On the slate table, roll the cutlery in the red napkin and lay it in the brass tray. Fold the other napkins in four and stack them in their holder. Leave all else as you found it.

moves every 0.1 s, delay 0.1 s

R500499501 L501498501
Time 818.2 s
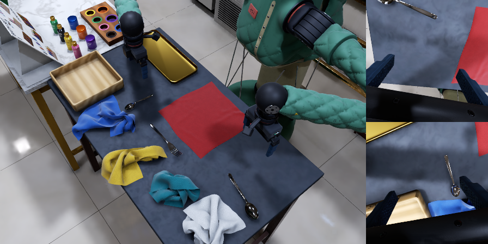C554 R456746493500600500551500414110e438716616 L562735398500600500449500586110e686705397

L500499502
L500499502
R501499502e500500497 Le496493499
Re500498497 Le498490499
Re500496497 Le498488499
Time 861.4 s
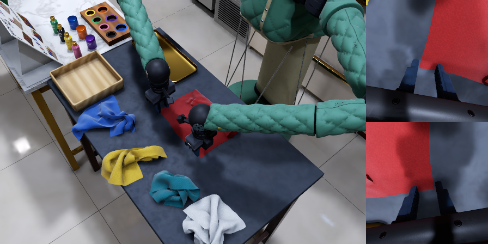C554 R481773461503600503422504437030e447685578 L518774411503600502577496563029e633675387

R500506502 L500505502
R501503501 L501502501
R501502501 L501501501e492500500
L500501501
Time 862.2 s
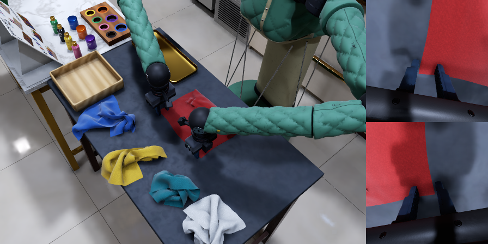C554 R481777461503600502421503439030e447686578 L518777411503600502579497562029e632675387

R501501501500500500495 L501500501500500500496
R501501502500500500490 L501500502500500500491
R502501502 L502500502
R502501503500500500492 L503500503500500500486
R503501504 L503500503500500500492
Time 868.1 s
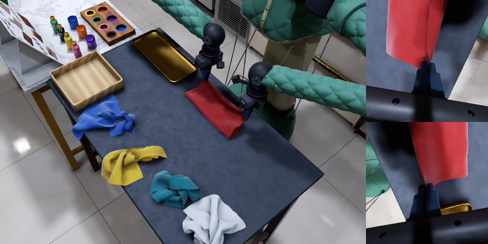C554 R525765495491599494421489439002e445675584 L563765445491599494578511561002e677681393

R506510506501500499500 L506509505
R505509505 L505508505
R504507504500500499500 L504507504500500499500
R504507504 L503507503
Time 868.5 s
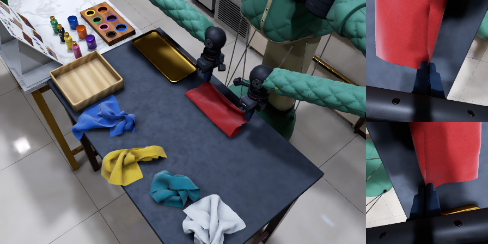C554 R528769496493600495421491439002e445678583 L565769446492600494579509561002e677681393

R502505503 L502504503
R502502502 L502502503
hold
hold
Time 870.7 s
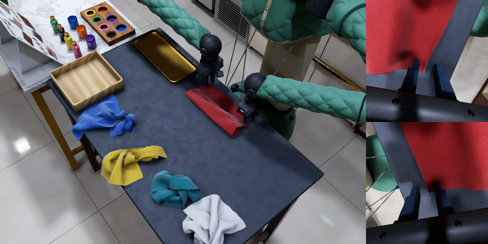C554 R531775499507600506421509439034e444687585 L569775449507600506579491561034e672682391

R512497510504500495504 L512498510504500495504e497498500
R512497510503500496500 L512497510503500495500
R512497510503500496500 L512496509503500496500
R511497510503500496500 L512497510503500496500
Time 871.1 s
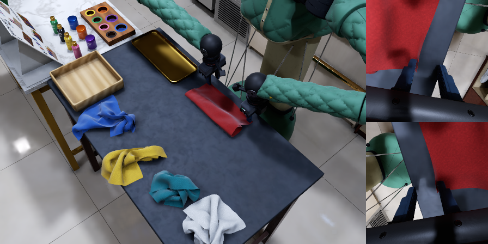C554 R536774503514598511422518440038e444688585 L574774453514598511578482560038e672681392

R510494508502500497510 L510494508502500497510
R507489506 L507488506
R502483503500500500508 L502482503499500500508
R497478499498500502500 L497478500498500502500
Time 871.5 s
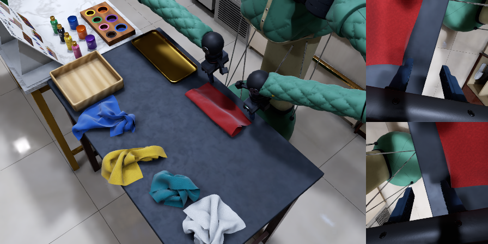C554 R539769505516598512423520440056e444687585 L576769455516598512577480560056e675681392

R494475493497500504508 L490476497497500504508
R493475487495500506500 L484475498496500506500
R493477482495500507506 L480476499495500507506
R493480480495500507500 L479480500495500507500
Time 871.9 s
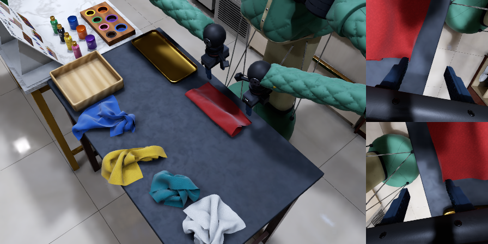C554 R536761500509599507421511439070e445679583 L571761453509599507578489561070e674679392

R494485483496500505500 L482486500496500505500e484490496
R496491490497500503500 L488492500497500503500
R498496497498500502500 L494495500498500502500
R499498500
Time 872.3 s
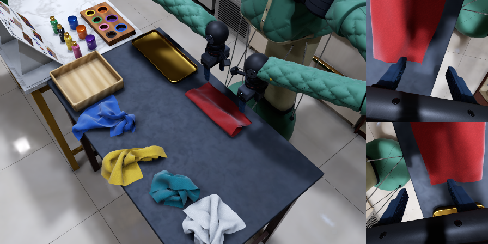C554 R534757494503600502421504439070e446675581 L565757453503600502579496561070e670676391

hold
hold
hold
hold
R500499498 L501498497
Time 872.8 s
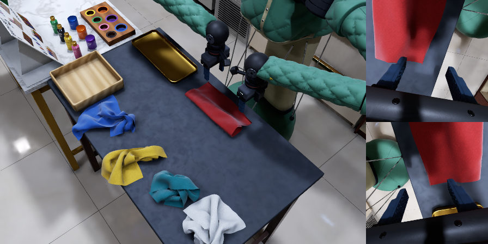C554 R534757494503600502421504439070e446674581 L565757453503600502579496561070e670676391

R500499493500500501505e504499490 L503497491500500501497
R500499484e506498484 L506496482499500501500
R500499477499499501508 L508496473499500501500
R499500473498499501500 L509495465499500501497
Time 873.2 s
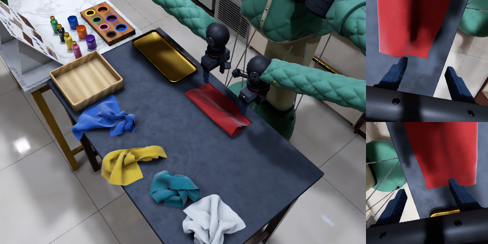C554 R534757488502600502421503438078e448673575 L567756445502600502579498561067e679678394

R499501471498499502500 L509495461499500502493
R498501473 L508494460
R499501475499499501504 L507495458498500501497
R498502479 L505496460
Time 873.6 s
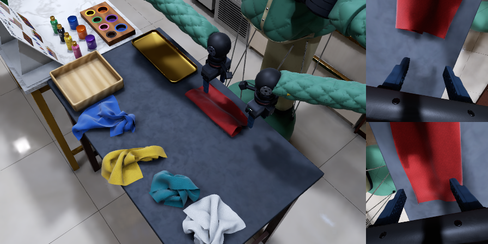C554 R533758476500600501422500437082e451674568 L570754428500600501579500561057e691682399

R499503481 L504496462499500500496
R499504484 L503496464
R499505484500499500500 L502497463500499500497
R499506485 L501497463
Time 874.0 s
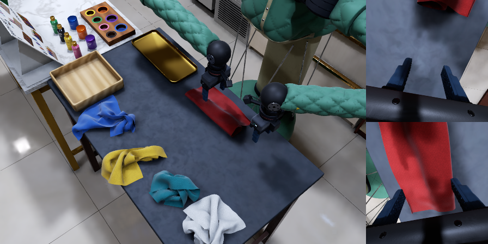C554 R532760468500600501423500437082e454677563 L571754411500600501579500561050e696683401

R499508487499499500503 L500497463499500500496
R499509489 L500497463
R499509491 L499497465
R500509494500500500500 L499497469
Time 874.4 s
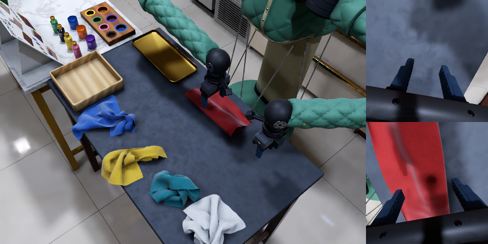C554 R532764462500600500423500436085e456680559 L571753395500600500579500561046e697683401

R500510496 L499498473499500500496
R500510497 L498498476
R500510498 L498498479
R501510499 L498498482500500500500
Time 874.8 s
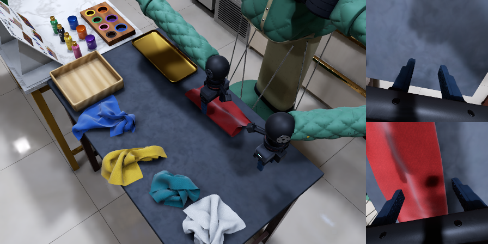C554 R531769460500600500423500436085e456683557 L570753384500600500579500561042e695683400

R501510500 L499498485
R501507500 L499498490
R500505501 L500498494
L500498498
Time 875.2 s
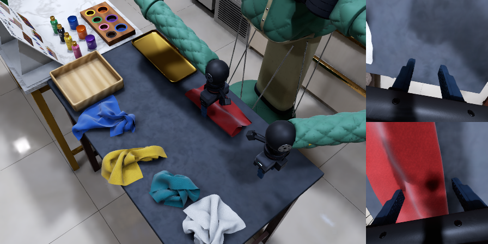C554 R532773460500600500423500436085e457685557 L570753379500600500579500561042e694682400

L500498500
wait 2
R501499501
R501500501
R500502501
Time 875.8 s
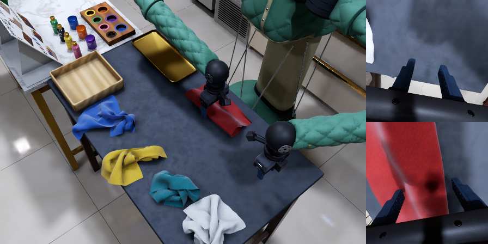C554 R532774460500600500423500436085e457685557 L570753379500600500579500561042e694682400

R500503501
R500504501
R501503501
R501502502
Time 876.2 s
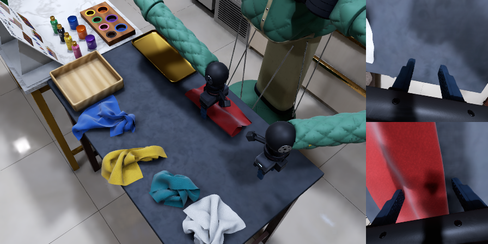C554 R532776460500600500423500436085e457687556 L569753379500600500579500561042e694682400

R501501502
hold
hold
R500498501500500500495
hold
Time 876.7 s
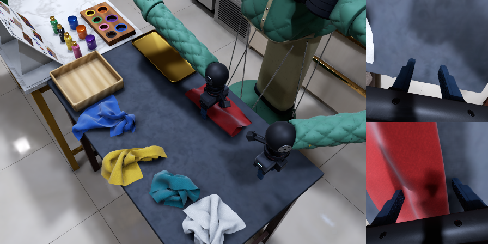C554 R532776460500600500423500436085e457687557 L569753379500600500579500561042e694682400

hold
R501499501500500500495
hold
hold
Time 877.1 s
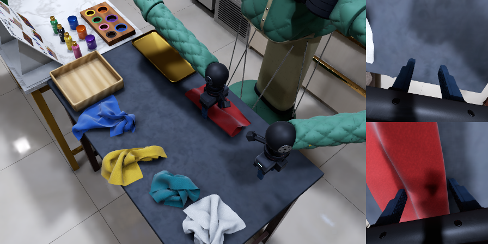C554 R532776460500600501423501436075e457687556 L569753379500600500579500561042e694682400

R500498501500500500495
hold
R500498501499500500495
hold
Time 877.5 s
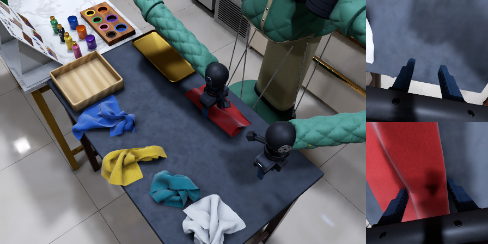C554 R532776460500600501423501436065e457687556 L569753379500600500579500561042e694682400

R500499502500500500495
hold
hold
hold
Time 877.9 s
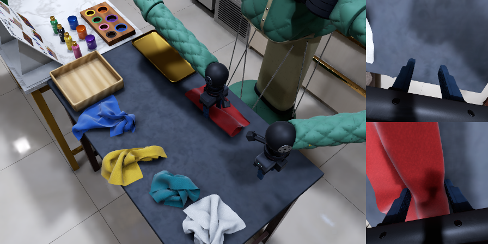C554 R532776460500600500423501436060e457687557 L569753379500600500579500561042e694682400

R501498501500500500495
hold
R500499501500500501495
R500499501
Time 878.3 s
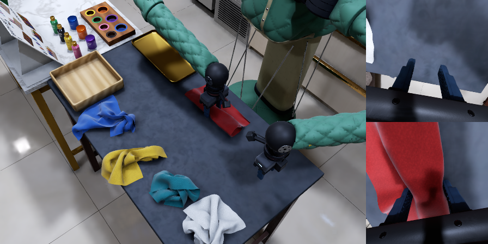C554 R532776460500600501423500436050e457687556 L569753379500600500579500561042e694682400

R500498501499500500497
hold
hold
R501499501
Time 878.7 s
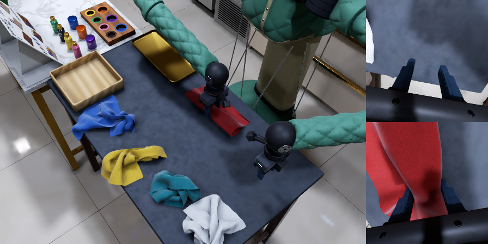C554 R531776460500600500423500436047e457687557 L569753379500600500579500561042e694682400

R501499501500500500495
hold
R500499501500500500495
hold
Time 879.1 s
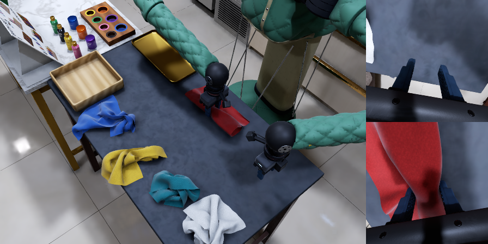C554 R532776460500600500423500436037e457687556 L570753379500600500579500561042e694682400

hold
hold
R501498502500500500495
hold
R500499501500500500495
